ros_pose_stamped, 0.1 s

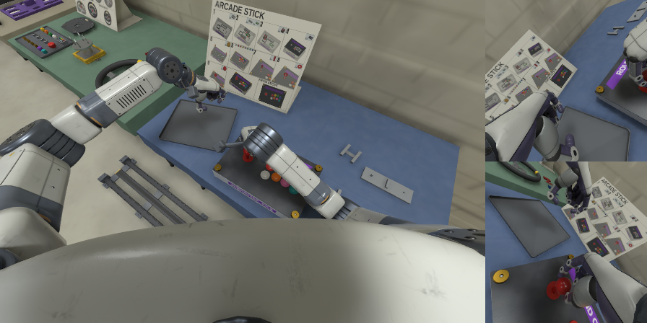R 443 -38 114, -1 1 -100, 100 7 -1, 7, tips -1 32 124, 30 63 126, 6 45 69, -10 41 62, -21 41 56. L 608 83 163, 0 1 -100, -56 83 1, 28, tips 16 -17 107, 16 -77 108, 7 -43 74, -10 -40 66, -21 -39 59. Base. Head -3 62. Camera 114 -3 647, 47 -2 -88, -5 -100 0
right_pose: {position: {x: 0.4431, y: -0.0384, z: 0.1135}, orientation: {x: -0.683, y: -0.730, z: 0.000, w: 0.005}}
right_gripper: {position: 0.0070}
right_thumb: {thumb_x: -0.0011, thumb_y: 0.0316, thumb_z: 0.1242}
right_index: {index_x: 0.0302, index_y: 0.0626, index_z: 0.1257}
right_middle: {middle_x: 0.0064, middle_y: 0.0446, middle_z: 0.0693}
right_ring: {ring_x: -0.0101, ring_y: 0.0406, ring_z: 0.0625}
right_little: {little_x: -0.0213, little_y: 0.0408, little_z: 0.0563}
left_pose: {position: {x: 0.6076, y: 0.0831, z: 0.1631}, orientation: {x: -0.291, y: 0.957, z: 0.003, w: 0.001}}
left_gripper: {position: 0.0279}
left_thumb: {thumb_x: 0.0163, thumb_y: -0.0171, thumb_z: 0.1065}
left_index: {index_x: 0.0160, index_y: -0.0766, index_z: 0.1077}
left_middle: {middle_x: 0.0066, middle_y: -0.0434, middle_z: 0.0737}
left_ring: {ring_x: -0.0099, ring_y: -0.0399, ring_z: 0.0659}
left_little: {little_x: -0.0211, little_y: -0.0393, little_z: 0.0593}
base: {forward: 0.0000, left: 0.0000, turn_left: 0.000}
head: {pan: -0.050, tilt: 1.080}

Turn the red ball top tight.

right_pose: {position: {x: 0.4432, y: -0.0381, z: 0.1134}, orientation: {x: -0.683, y: -0.730, z: 0.001, w: 0.005}}
right_gripper: {position: 0.0000}
right_thumb: {thumb_x: 0.0109, thumb_y: 0.0366, thumb_z: 0.1232}
right_index: {index_x: 0.0232, index_y: 0.0576, index_z: 0.1237}
right_middle: {middle_x: 0.0064, middle_y: 0.0446, middle_z: 0.0685}
right_ring: {ring_x: -0.0102, ring_y: 0.0406, ring_z: 0.0626}
right_little: {little_x: -0.0210, little_y: 0.0408, little_z: 0.0563}
left_pose: {position: {x: 0.6077, y: 0.0832, z: 0.1630}, orientation: {x: -0.291, y: 0.957, z: 0.003, w: 0.000}}
left_gripper: {position: 0.0282}
left_thumb: {thumb_x: 0.0160, thumb_y: -0.0168, thumb_z: 0.1063}
left_index: {index_x: 0.0160, index_y: -0.0770, index_z: 0.1080}
left_middle: {middle_x: 0.0067, middle_y: -0.0432, middle_z: 0.0729}
left_ring: {ring_x: -0.0100, ring_y: -0.0398, ring_z: 0.0659}
left_little: {little_x: -0.0216, little_y: -0.0394, little_z: 0.0594}
